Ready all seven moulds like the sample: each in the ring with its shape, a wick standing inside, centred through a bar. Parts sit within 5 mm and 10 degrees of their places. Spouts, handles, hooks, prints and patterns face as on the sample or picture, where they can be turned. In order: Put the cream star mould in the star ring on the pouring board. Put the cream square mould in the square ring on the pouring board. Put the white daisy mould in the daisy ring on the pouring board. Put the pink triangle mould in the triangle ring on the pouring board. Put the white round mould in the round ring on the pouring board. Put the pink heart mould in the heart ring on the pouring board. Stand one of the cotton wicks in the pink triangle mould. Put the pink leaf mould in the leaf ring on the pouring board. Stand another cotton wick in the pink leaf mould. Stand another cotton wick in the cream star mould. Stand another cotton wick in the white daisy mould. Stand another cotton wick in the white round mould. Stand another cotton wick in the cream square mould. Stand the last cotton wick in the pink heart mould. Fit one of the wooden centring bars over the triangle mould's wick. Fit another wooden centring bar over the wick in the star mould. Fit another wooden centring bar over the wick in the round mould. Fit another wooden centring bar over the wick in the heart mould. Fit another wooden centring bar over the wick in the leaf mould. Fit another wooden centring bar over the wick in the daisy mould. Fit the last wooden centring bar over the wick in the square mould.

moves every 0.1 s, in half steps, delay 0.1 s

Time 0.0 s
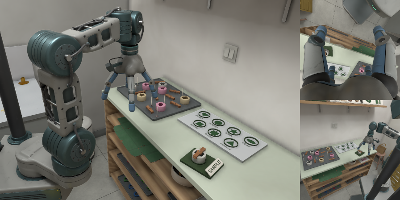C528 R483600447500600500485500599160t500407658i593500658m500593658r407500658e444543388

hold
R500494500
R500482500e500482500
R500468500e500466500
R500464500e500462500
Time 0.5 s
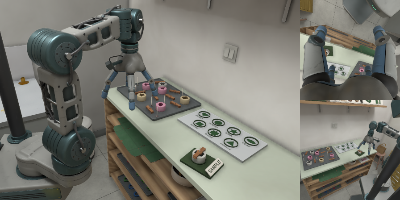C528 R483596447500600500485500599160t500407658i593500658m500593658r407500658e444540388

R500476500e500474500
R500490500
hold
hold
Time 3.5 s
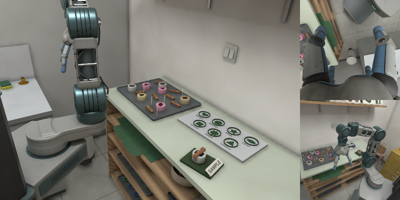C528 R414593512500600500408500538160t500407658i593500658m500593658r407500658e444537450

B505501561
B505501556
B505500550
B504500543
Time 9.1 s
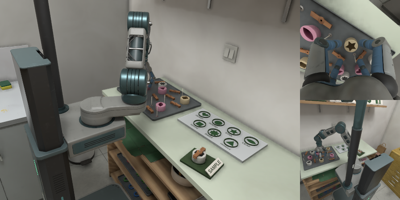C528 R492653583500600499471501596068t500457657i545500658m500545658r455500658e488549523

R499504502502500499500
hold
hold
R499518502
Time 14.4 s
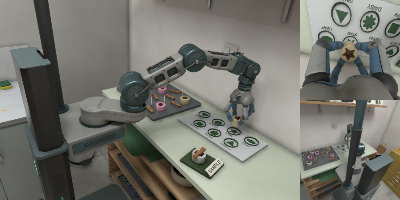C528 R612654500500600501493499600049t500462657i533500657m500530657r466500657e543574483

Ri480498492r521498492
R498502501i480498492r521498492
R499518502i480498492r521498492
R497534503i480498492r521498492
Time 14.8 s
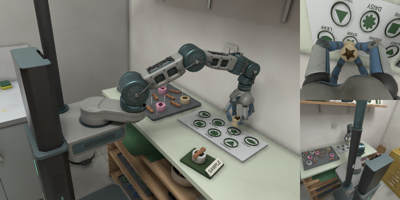C528 R611656501500600501493499600049t500462657i533500657m500530657r466500657e543574483

R497546503i480498492r521498492
R496546501500498500500i480498492r521498492
R498538501i480498492r521498492
R501528502t500510497i485498494m500486494r516498494
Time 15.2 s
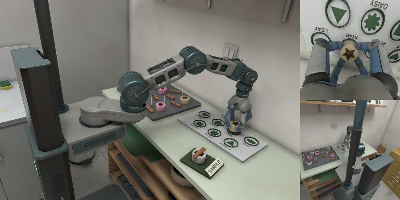C528 R611665501500600500492499600049t500462657i533500657m500530657r466500657e545577483

Rt500503499i495499498m500495498r505499498
R500502500t500499500i501500500m500501500r499500500
Rt500497500i503500500m500503500r497500500
Rt500495500i505500500m500505500r496500500
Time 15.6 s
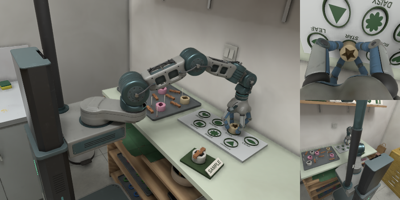C528 R611667501500600501492499600055t500459657i536500657m500533657r463500658e545578484

Rt500493500i509500500m500512500r491500500
Rt500495500m500510500r493500500
Rt500501500i504500500
Rm500502500r499500500
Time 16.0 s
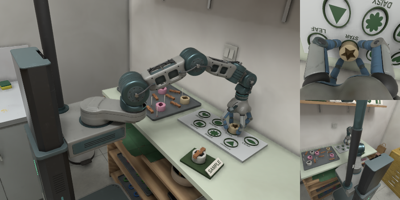C528 R611667501500600501492499600070t500454657i544500657m500543657r456500658e545578484

hold
hold
hold
R500480500
R499458502t500499500i501500500m500501500r499500500
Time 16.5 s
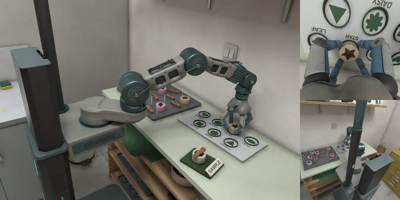C528 R611666501500600501492499600068t500457657i544500657m500543657r456500658e545577483

R495432506500504500500
R488420516498508501500
R471434542498516501500
R452462571500522500500
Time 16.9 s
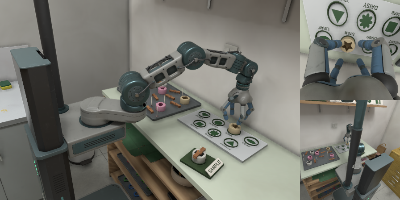C528 R607650507500600500501500600069t500456657i544500657m500544657r455500658e540569485

R443484588500526500500
R439494589500528500500e467474537
R439500589501530502500
R439500589501530502500
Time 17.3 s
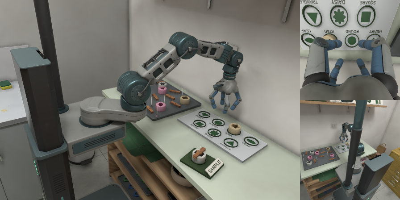C528 R594649526500600500522500598069t500456657i545500657m500544657r455500658e533563493

R440500591501528502500
R438500594500528500500
R439500589500528500500
R439500589500528500500
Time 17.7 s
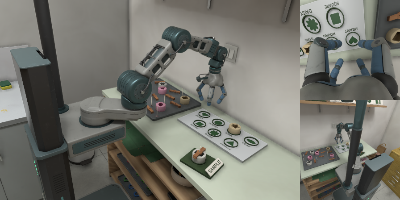C528 R582649543501600500539500592070t500456657i545500657m500544657r455500658e527560504

R439500589501528502500
R440500591501530502500
R440500591500530500500
R439504589502528499500
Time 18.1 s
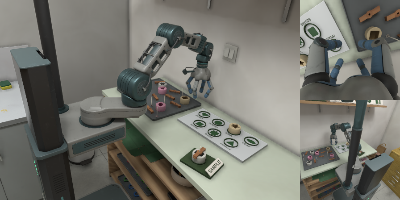C528 R569649562500600499558501581070t500456657i545500657m500544657r455500658e521559515

R443510582502522499500e480512546
R452516571500518500500
R469522549501512502500
R481524529
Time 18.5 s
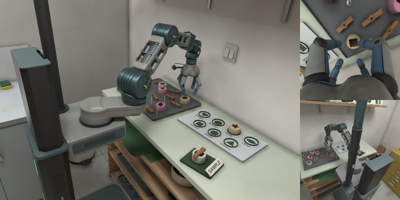C528 R559652577500600499569500573070t500456657i545500657m500544657r455500658e517562524

R492518509
R499506502
hold
hold
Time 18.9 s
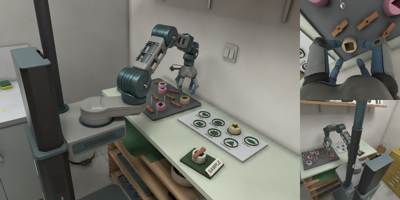C528 R558655579500600500569500572070t500456657i545500657m500544657r455500658e518563526

R501500498
hold
R500502500
R499516498
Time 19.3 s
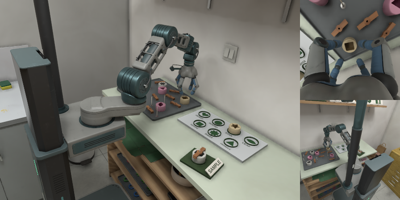C528 R558655579500600500569500572070t500456657i545500657m500544657r455500658e518563525

R501534496
R501550496
R500556500t500504500i495500500m500496500r505500500
R500546500
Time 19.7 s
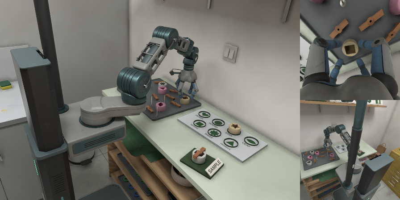C528 R558664578499600500569501572068t500457657i544500657m500544657r456500658e519566527

R500532500t500504500i495500500m500496500r505500500
R500516500t500504500i495500500m500496500r505500500
Rt500504500i495500500m500496500r505500500
R500500500t500504500i495500500m500496500r505500500
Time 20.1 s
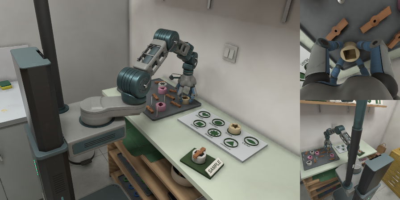C528 R558669578500600500569500573057t500462657i537500657m500538657r463500658e520568528

Rt500504500i495500500m500496500r505500500
Rt500499501i501500500m500496501r500500499
Rt500502499i495500498m500496499r506500498
R500496500t500508497i487500495m500489496r513500495
R500482500t500513495i479500492m500482493r521500493
R500464500t500513495i479500492m500481492r521500492
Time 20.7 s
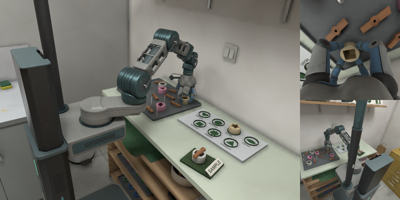C528 R558668578500600500569500573052t500464657i535500657m500535657r465500657e520567528

R500440500t500512496m500482493
R500426494
R505428467499494498500i481500493r519500493
R512444436500488500500
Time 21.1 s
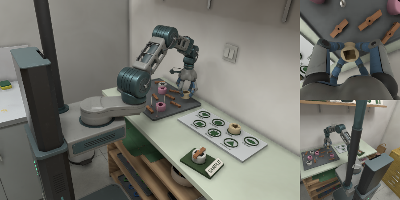C528 R559655577500600500568500573050t500465656i533500657m500534657r467500657e517560523

R518466413500484500500
R519486402500482500500
R518496399498480501500
R519498398498480501500e501484427
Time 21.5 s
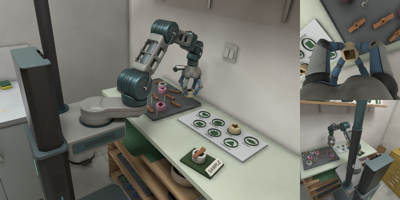C528 R562649558501600500559499581050t500465656i533500657m500534657r467500657e517553509

R519500398498480501500
R519500398501478502500
R518500399501478502500
R518504401498480501500
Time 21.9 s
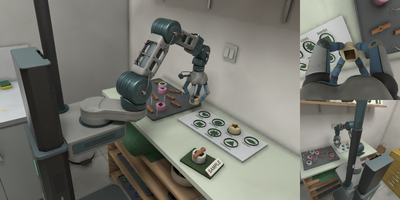C528 R566649537500600500546500589050t500465656i533500657m500534657r467500657e517550494

R518508407498484501500
R516516420500486500500
R509520445500490500500
R506522471
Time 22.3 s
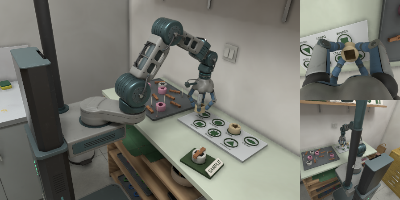C528 R570652518500600500535500594050t500465656i533500657m500534657r467500657e518549484

R502516491
hold
R499500498
hold
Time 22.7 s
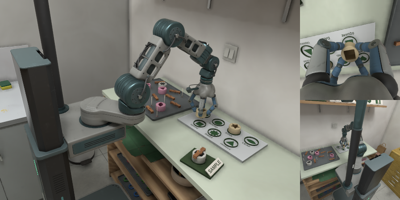C528 R570654516500600500534500594050t500465656i533500657m500534657r467500657e518550484

hold
R500520500
R500538500
R502550501500498500500
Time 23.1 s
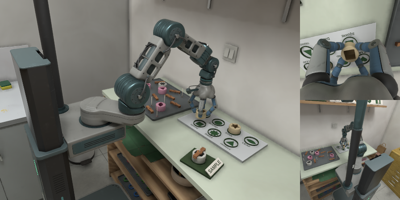C528 R570658516500600500534500594050t500466656i533500657m500534657r467500657e520551485

R500548500
R500538500
R500526500t500508497i487499495m500486495r513499495
R500514500t500503500i495500499m500495499r505500499
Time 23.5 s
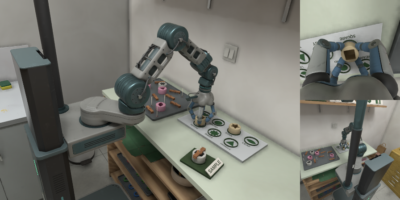C528 R570667516500600500533500594050t500465656i533500657m500534657r467500657e523555487

Rt500499500i501500500m500501500r499500500
Rt500497500i503500500m500503500r497500500
Rt500495500i505500500m500505500r496500500
R500500500t500492500i508500500m500508500r492500500
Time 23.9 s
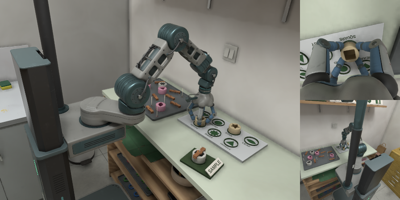C528 R570667516500600500533500594059t500461657i538500657m500538657r463500657e524555487

Rt500495500i507500500r492500500
Rr495500500
Rt500499500
hold
hold
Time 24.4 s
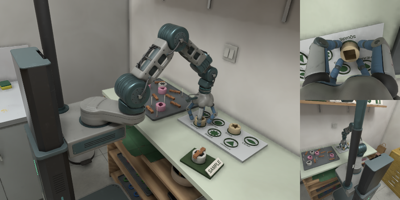C528 R570667516500600500533500594069t500456657i544500657m500544657r456500657e523555487

R500480500
R498456501t500499500i501500500m500501500r499500500
R496428507500502500500t500499500
R492416521500504500500t500499500
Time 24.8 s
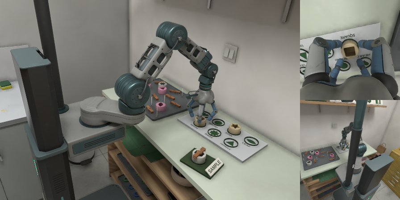C528 R570658517500600500534500594070t500456657i544500657m500544657r456500657e520551486

R481434554500508500500t500500501
R467464583498510501500
R460488604498512501500
R461498608500514500500e492510557
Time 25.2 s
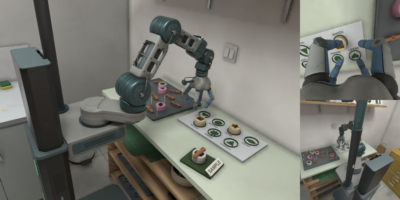C528 R563649535501600499541500591070t500455658i545500657m500545657r456500657e515548493

R458500604500516500500
R458500604501514502500
R460500608502514499500
R459502606500514500500
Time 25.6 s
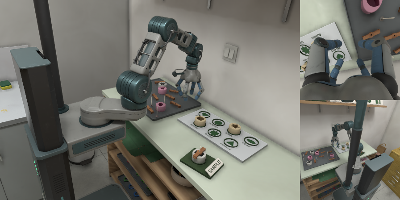C528 R555649555500600499550500587070t500455658i545500657m500545657r456500657e513551506

R460500604500514500500
R460502604502514499500
R458502604502514499500
R458500604502514499500
